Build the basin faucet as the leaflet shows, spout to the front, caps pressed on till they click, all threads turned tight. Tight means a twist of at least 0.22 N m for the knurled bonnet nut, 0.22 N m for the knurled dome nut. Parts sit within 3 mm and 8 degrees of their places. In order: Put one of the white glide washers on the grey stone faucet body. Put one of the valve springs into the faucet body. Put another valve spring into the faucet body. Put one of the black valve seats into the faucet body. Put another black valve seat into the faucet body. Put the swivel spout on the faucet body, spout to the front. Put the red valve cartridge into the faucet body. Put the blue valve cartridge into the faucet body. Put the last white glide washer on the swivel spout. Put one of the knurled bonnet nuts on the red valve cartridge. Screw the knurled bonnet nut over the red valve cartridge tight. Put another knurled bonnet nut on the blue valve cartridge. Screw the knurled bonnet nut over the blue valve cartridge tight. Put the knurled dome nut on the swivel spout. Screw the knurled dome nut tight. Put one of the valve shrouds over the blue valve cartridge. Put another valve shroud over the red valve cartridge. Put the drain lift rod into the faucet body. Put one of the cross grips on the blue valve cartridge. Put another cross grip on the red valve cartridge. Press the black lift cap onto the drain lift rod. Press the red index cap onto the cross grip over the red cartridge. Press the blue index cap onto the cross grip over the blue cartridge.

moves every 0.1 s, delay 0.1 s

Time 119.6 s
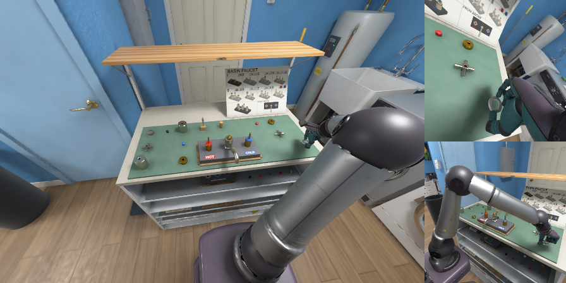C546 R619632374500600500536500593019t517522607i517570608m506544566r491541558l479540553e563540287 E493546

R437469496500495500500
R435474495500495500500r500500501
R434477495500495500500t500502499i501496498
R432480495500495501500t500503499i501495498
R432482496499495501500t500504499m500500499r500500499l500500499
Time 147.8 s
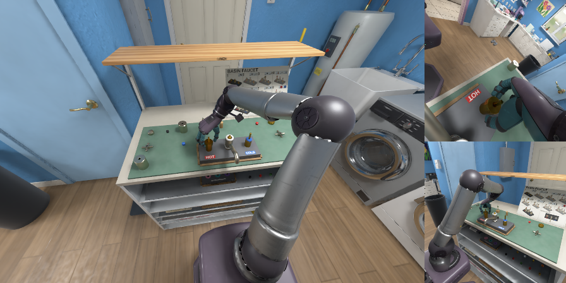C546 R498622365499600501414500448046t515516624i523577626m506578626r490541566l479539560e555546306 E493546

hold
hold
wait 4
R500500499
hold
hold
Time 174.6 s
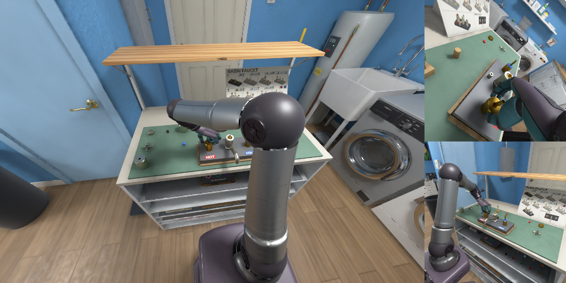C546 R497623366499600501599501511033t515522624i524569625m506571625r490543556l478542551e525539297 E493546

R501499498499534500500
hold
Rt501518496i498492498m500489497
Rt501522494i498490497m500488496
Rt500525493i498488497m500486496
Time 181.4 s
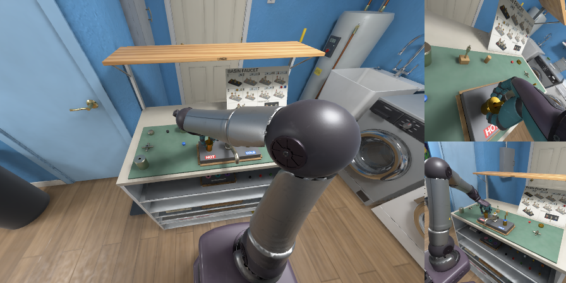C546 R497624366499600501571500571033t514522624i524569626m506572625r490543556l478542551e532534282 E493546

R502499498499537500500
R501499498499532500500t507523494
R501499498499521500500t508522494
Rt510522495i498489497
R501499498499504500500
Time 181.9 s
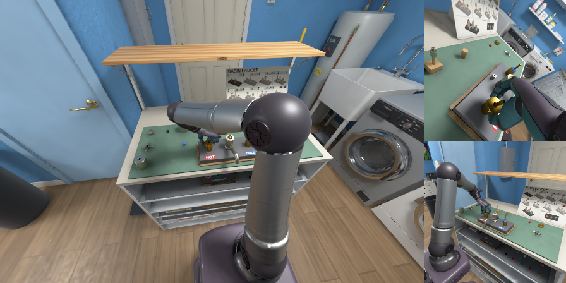C546 R497623366500600501595500531032t510523624i524569626m507572626r490543556l478542551e526538293 E493546

Rt512521495m498487496
hold
Rt510516497i497492498m499490497
Rt503506499i499497499m500496499
Rt499499500i500501500m501501500
Rt499497500i500503500m501503500
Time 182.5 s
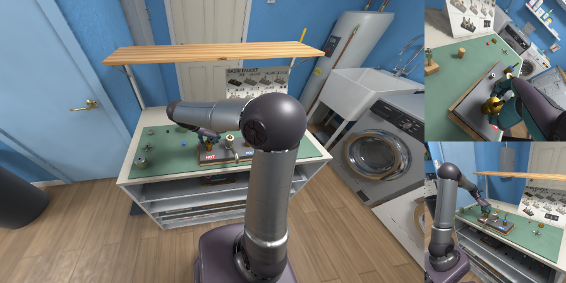C546 R497623366500600500596500528033t511522624i525570626m507572626r490543556l478542551e526538294 E493546

Rt500495500i500504500m500505500
Rt502490500i499511500m500510500r500500503l500499501
Rt503493500i499511499m499506499r500498506l501498505
Rt504496500i499506499r500496505l500499504
Ri499500500r500498505l500499503
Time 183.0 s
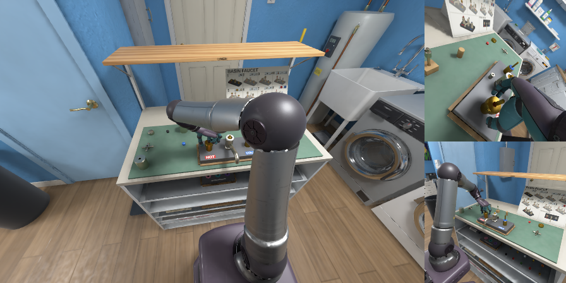C546 R497623366500600500596500528053t512513624i524581626m507582626r490543559l478540553e526538294 E493546

Rr500501503l500500502
Rr500501503
Rr500500502l500500502
hold
Rr500499501l500500502
R502498499
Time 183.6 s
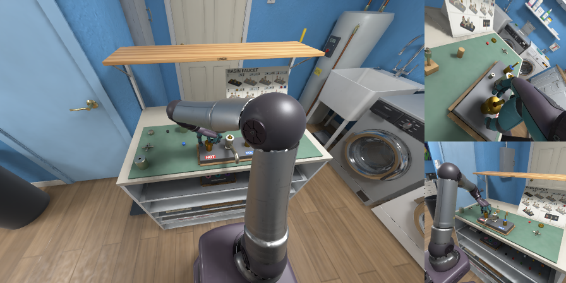C546 R497623366500600500596500528053t514512624i524581625m507581625r490541565l478540558e526538294 E493546

R502493499r500500501l501500501
R503485500
R506472502500499500500
R512461506500497500500l500499501
R525457514500493500500
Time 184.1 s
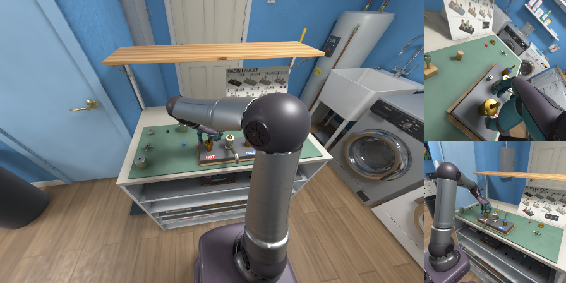C546 R498618366500600500596500528053t514512624i524581625m507581625r490541566l479540559e526537293 E493546

R538461523500489500500
R551473531500486500500
R558486535501484500500
R561498537501483500500
R562505537501482500500
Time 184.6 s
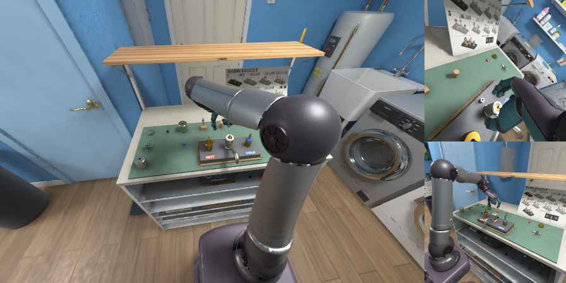C546 R515606377500600500590500544053t514512624i524581625m507581625r490540566l478539560e532535287 E493546

R562510537501482500500
R562512537501482500500
R562514537501482500500
R562514538501483500500
R562515538501483500500e524509522
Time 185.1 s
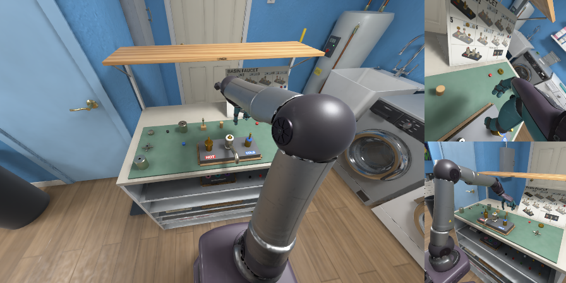C546 R540610393500600500576500566053t514512624i524581625m507581625r490540566l478539560e537535288 E493546

R562516538501483500500
R562516537501482500500
R561517537501482500500
R561518537501483500500
R560519538501483500500
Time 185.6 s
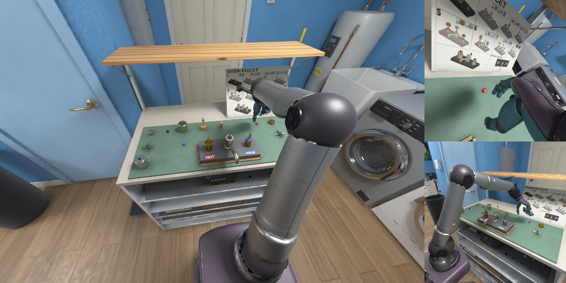C546 R565617409500600499557500582053t514512624i524581625m507581625r490540566l478539560e548540298 E493546

R559521537501483501500
R558523537501483501500
R553524533501485501500
R546525528501487500500e543540525
R533523520501491500500e532533518
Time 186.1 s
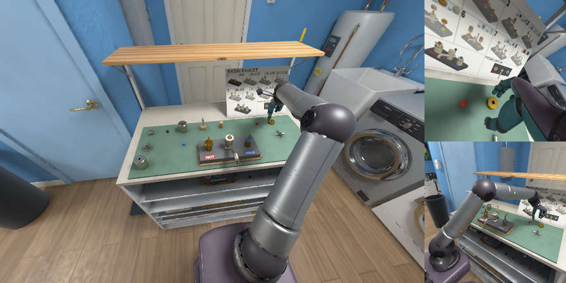C546 R589626424500600499536501593053t514512624i524581625m507581625r490540566l478539560e566553310 E493546

R521520512501494500500
R510513506
R503507502
hold
hold
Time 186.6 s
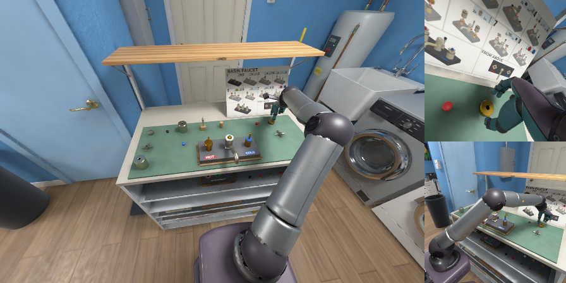C546 R596632428500600500530500595053t514512624i524581625m507581625r490540566l478539560e575562315 E493546

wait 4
R499498499
R498498499
hold
hold
hold
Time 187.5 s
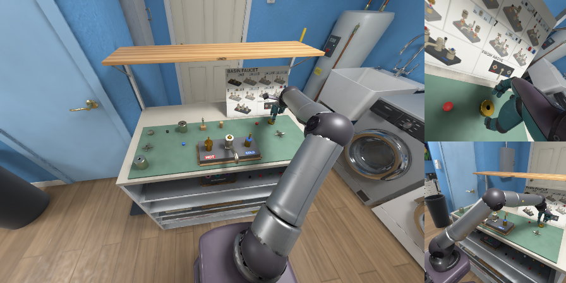C546 R596632428500600500530500595053t514512624i524581625m507581625r490540566l478539560e575562315 E493546

R499505498
R498511498
R498516498
R499517499
R499514499
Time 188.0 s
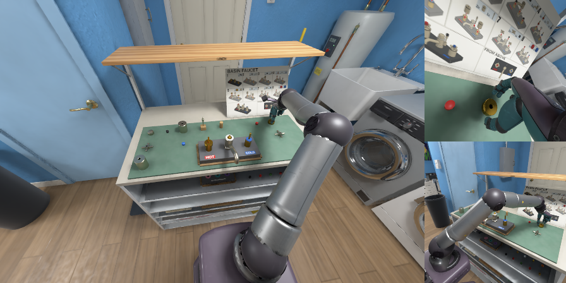C546 R595636428500600500530500595053t514512624i524581625m507581625r490540566l478539560e575562316 E493546

R499511499
R499506499
hold
hold
hold
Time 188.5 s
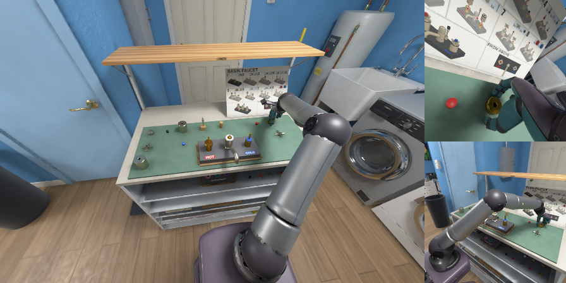C546 R595640428500600500530500595053t514512624i524581625m507581625r490540566l478539560e575563317 E493546

Rt501506500i500494500m500494500
Rt501512500i500488500m500488500
Rt500512500i500488500m500488500
Rt500504500i500498500m500499500
Rt501516496i499494498m499494497r500500498l501501498
Rt503533488i498486495m499486494r500500497
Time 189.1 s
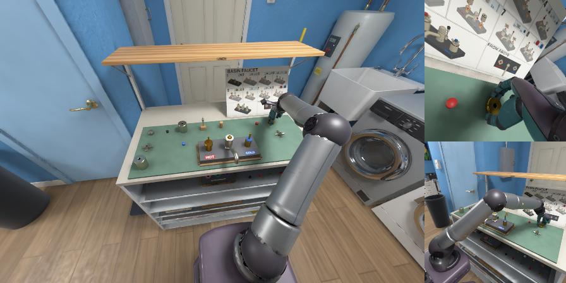C546 R595640428500600500530500595036t515521625i524571626m507573625r490540566l478539560e575563317 E493546

R500498499t505541482i498480493m499480492l501500497
R500492499t504538484m499479492r500500497l501500497
R499484498t504540483i497477493m499476491r500500497
R496472494500498500500t503538483i497478493r500500497l500500498
R491463489500496500500t503536485i498481494m501479492r500500497l500500498
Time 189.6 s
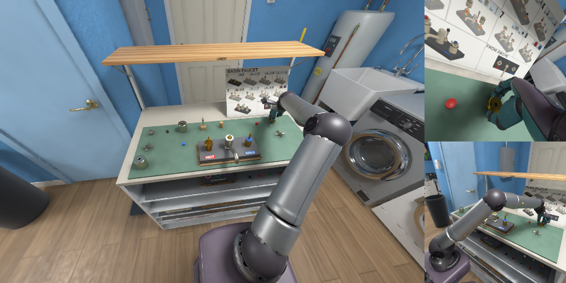C546 R595637428500600500530500595030t516525624i523569625m504572625r490540561l479540555e575563316 E493546

R483456480500492500500t502533487i498484495m501483494l500500498
R476453471500488500500t501529490i498486496m501485495r500501497l500501498
R468455463500484500500t500525492i498488497m500486496l500501498
R464459458500482500500t500523493i499489498e499472455
R461465454500481500500t501521494i499490498m501487496r499501498l500501499e499474454
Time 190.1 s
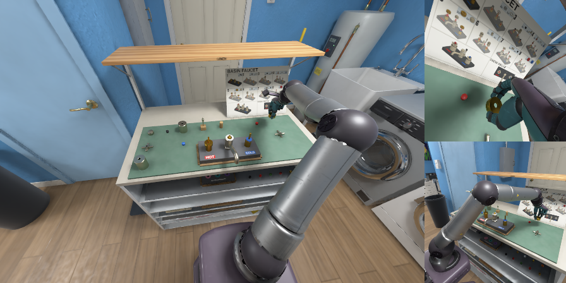C546 R587620418500600500516500599031t515524624i524569625m505573625r490541558l479540552e573553306 E493546

R459470452500480500500t501520495l500501499
R457475450499479500500t501519495i498491498r500501499
R456479449499478501500m500488496r500502499
R455484448499478501500t502521494
R455488447500478501500t502523493i498490497m499487495
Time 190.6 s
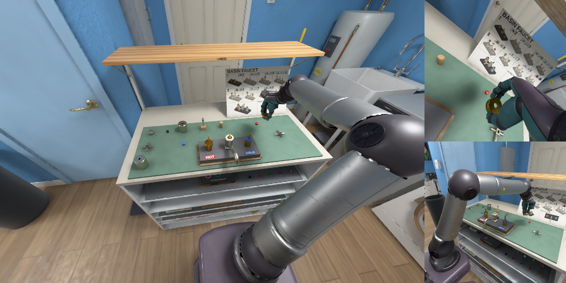C546 R570609399500600500487500599032t515523624i524569625m507572625r490543556l478542551e571543286 E493546

R455492447500478500500t502525493i498489497m499486495
R456496448500478500500t502526492i498488497m499485495e489490460
R460501452499480500500t503528491
R465505458499482501500
R474507469499487501500
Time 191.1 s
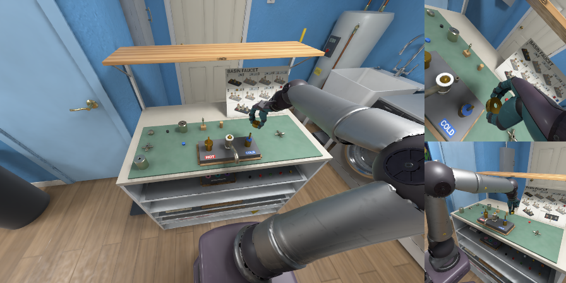C546 R552607379501600501458500591031t515524624i524569625m506572625r490543556l478542551e566538269 E493546

R483508479499491501500
R491506488t502526492
hold
Rt501525493m500486495
hold
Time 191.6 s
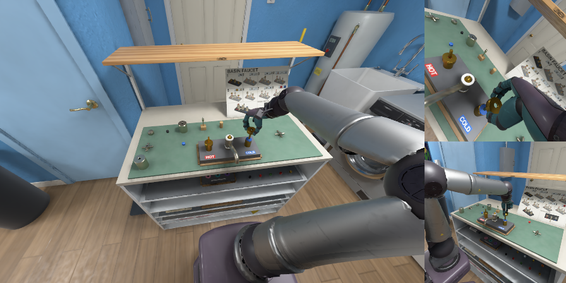C546 R546609372500600500449500586031t515524624i524569625m506572625r490543556l478542551e565537264 E493546

Rt501524493i498489497
Rt502523493m501487495
Ri499490497
Rm500487496
R501500500t502524493
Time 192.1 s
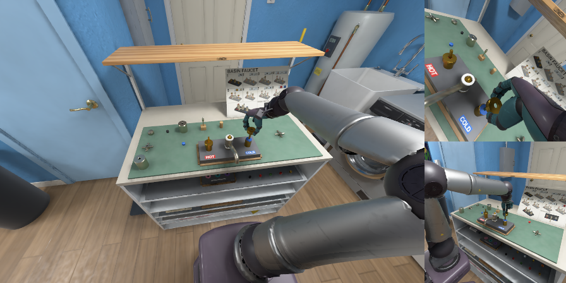C546 R546609372500600500449500586032t515523624i524568625m507572625r490543556l478542551e565537264 E493546

Rt502525492i498489497
hold
hold
R499503499m500486495
R499507499
R499510499
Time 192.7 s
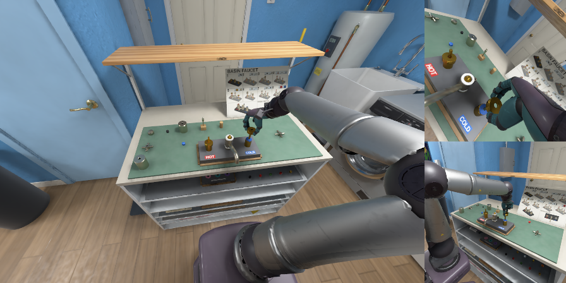C546 R546610372500600500449500586031t515524624i524568625m506572625r490543556l478542551e565537264 E493546

R499510499t502526492m500485495
R499508499
R500507499
R501506499
R500505499
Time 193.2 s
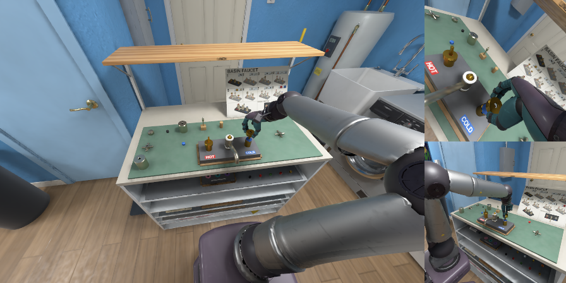C546 R546614372500600500449500586031t515524624i524568625m506572625r490543556l478542551e567538265 E493546

R500503499
hold
hold
hold
R500505499
R499511499
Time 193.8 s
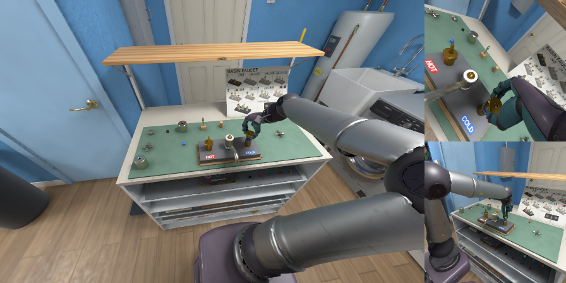C546 R546615372500600500449500586031t515524624i524568625m506572625r490543556l478542551e567538266 E493546

R499516500
R500517500
R500514500
R500510499501503500500
R500506500501522500500
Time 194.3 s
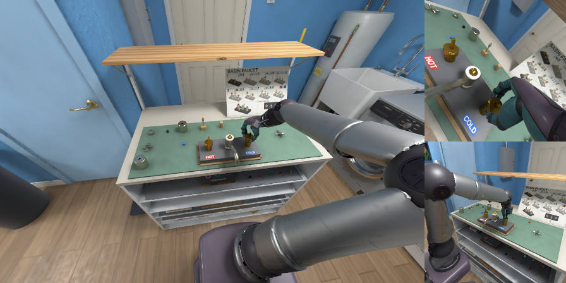C546 R546621372500600500449500586031t515524624i524568625m506572625r490543556l478542551e569539267 E493546

R500503501500542500500
R500502501500551500500
R500501501500548499500
R501501500500543500500
R501501500500540500500
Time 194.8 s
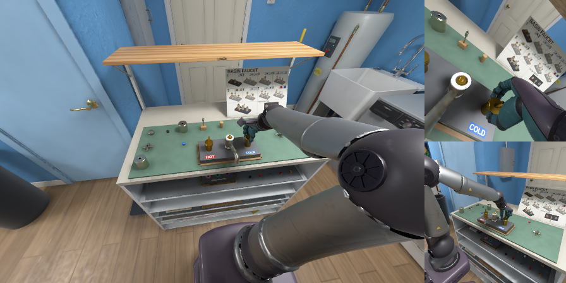C546 R546622373500600500495500600031t515523624i524568625m506571625r490543556l478542551e546532266 E493546

R501501500500539500500
R501501500500540500500e496500509
R502501500500541499500
R502500500500545499500
R503500501500553499500
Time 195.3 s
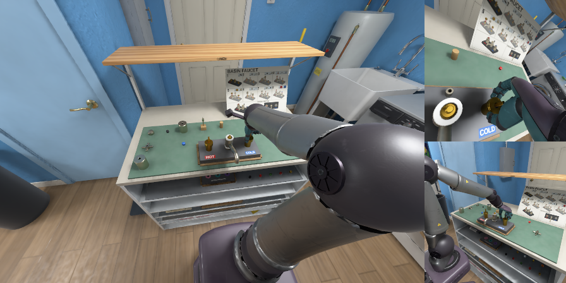C546 R546622373499600500548501588031t514523624i524568625m506572625r490543556l478542551e540532268 E493546

R503500501500561499500
R504500500500568499500
R504500500500572499500
R504500499500573499500e509524569
R503500498499567499500t504526492i498489497m500486495
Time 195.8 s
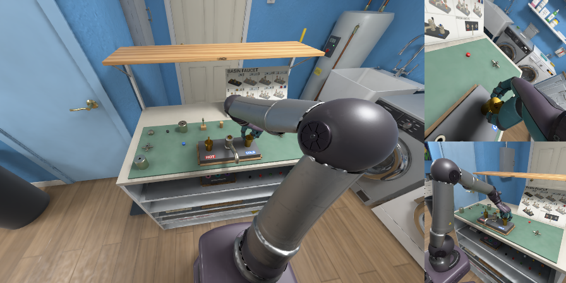C546 R547622374499600501597501522032t514523624i524568625m506572625r490543556l478542551e546536287 E493546

R502500498499546499500
R501500498499525500500
hold
hold
hold
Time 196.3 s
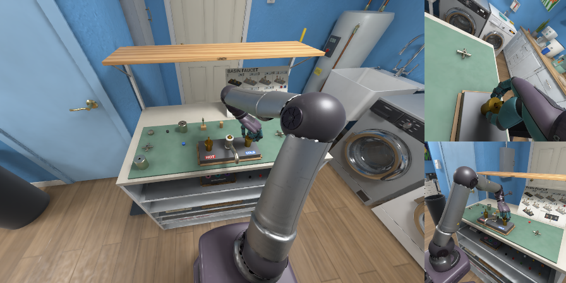C546 R547622373500600501593500462032t516523624i524568625m506572625r490543556l478542551e547542302 E493546

R500500498t502524493i498490498m500487496
R499500497500499500500t501511498i499495499m500494499
R499500496500498500500t500499500i500501500m500501500
Rt500497500i500502500m500502500
Rt499496500i500504500m500504500
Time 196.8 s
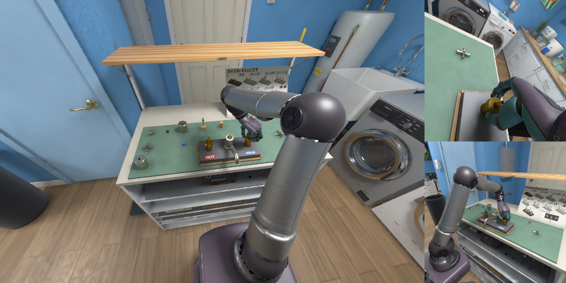C546 R547622373500600500593500463035t517521624i524570625m507573625r490543556l478542551e547542301 E493546

R500500498500495500500t499494500i500506500m500506500r500499502l500499502
R500500499500476500500t499495500i500506500m500504500r500498506l501497503
R500499500500454500500t499498500m500501500r500499504l501498505
R500498499500437500500i500501500r500497504l500499503
R500498498500430500500r500498504l500500502
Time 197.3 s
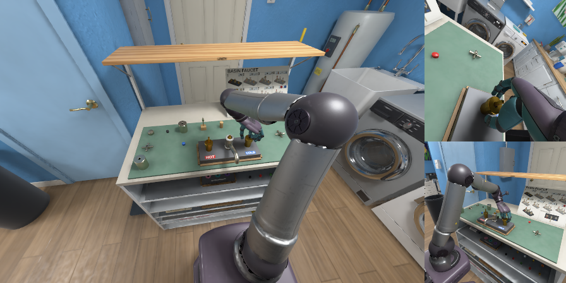C546 R547623373499600500600501493047t515516624i524578625m507578625r490542560l479539555e547539296 E493546

R500499498501429500500l500500502
R500499498501431500500
R500499498501439499500r500500502l501500502
R500498498501449499500
R500498499502457500500r500501502l500500502
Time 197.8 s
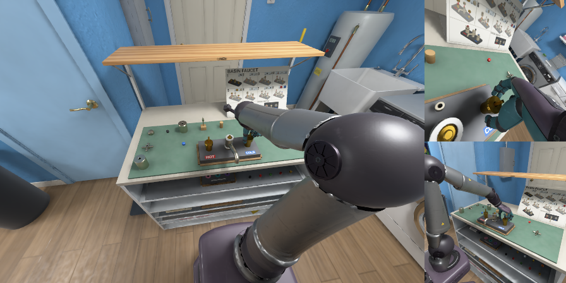C546 R546623372499600498564502577046t515516624i524577625m507577625r490540565l479539558e541532272 E493546

R501498499502461500500
R502498500502463500500l500500501
R502498500501464500500
R502499500501464500500e511500501
R501499500501464500500
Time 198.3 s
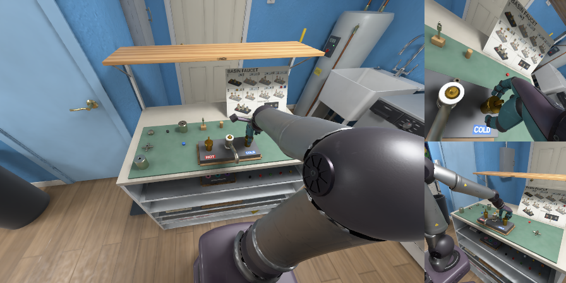C546 R546622372500600499514501599046t515516624i524577625m507577625r490540566l478539560e538532266 E493546

R502499500501459500500
R501499500501453501500
R501499500501447501500
R500499499501440501500e574520523
R501498499501433501500
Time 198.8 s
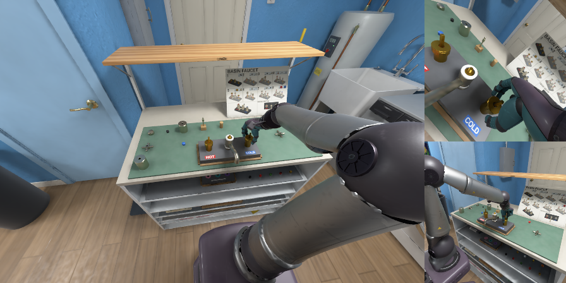C546 R547622372500600499453501588046t515516624i524577625m507577625r490540566l479539560e551533269 E493546

R502498499501429501500
R503499499500427500500
R502501499500427500500
R501501499500426499500
R502502500499427499500
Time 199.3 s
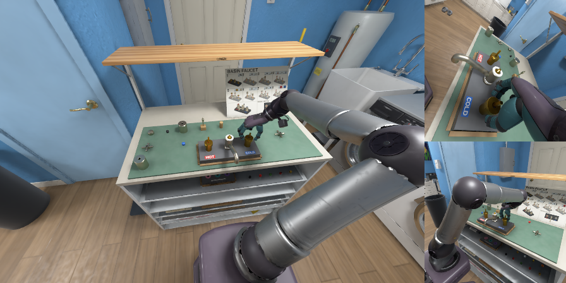C546 R546622372499600501400499508046t515516624i524577625m507577625r490540566l479539560e580548285 E493546

R501501500499432499500
R501501500499452499500
R500500499499474499500
hold
hold
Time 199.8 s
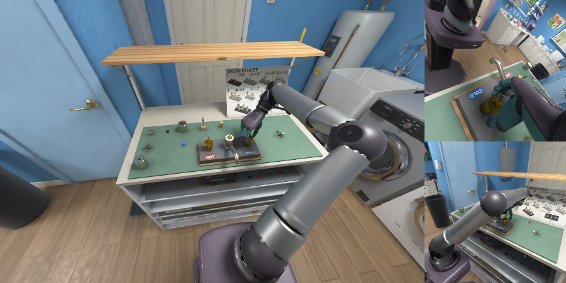C546 R547622372499600501420500440046t515516624i524577625m507577625r490540566l478539560e585561305 E493546

hold
Rt500501500i500499500m500499500
Rt500510500i500495500m500490500
R500500499500501500500
Rt500504500i500495500m500495500
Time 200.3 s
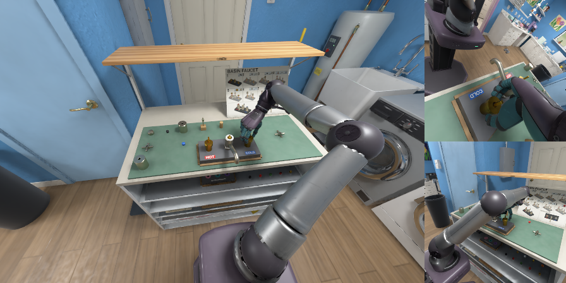C546 R547622372500600500421500439038t515521624i524574625m507573626r490540566l478539560e584562306 E493546

R500500499500502500500t500499500i500495500m500501500
Ri500495500
R500499499500505499500t501518496i499493499m499490497r500500498l500500499
R500499499500524500500t503531490i498487496m499483494r500500497l501500497
R500499499500546500500t503532489i498485495m499483494r500500497
